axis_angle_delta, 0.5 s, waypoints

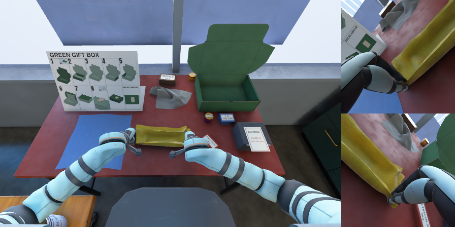R 367 -76 835, 0 0 -100, 100 -7 0, 0, tips 12 34 106, 14 45 106, 5 37 54. L 382 164 837, 0 -1 -100, -100 7 0, 0, tips 13 -32 106, 16 -42 105, 6 -37 54. Base. Head 0 52. Camera 86 0 1464, 58 0 -81, 0 -100 0

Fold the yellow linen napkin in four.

right position: 2.9 0.0 4.6; rotation: -0.25 -0.21 0.94 1.3; gripper: 0.1; thumb: 0.1 1.4 -0.5; index: 0.2 -1.4 -0.5; middle: 0.0 0.0 -0.1
left position: 2.6 -0.1 4.5; rotation: -0.04 0.13 0.99 1.2; thumb: 0.1 -1.3 -0.4; index: 0.0 1.1 -0.5; middle: 0.0 -0.1 -0.1
base: 0.0 0.0 0.0
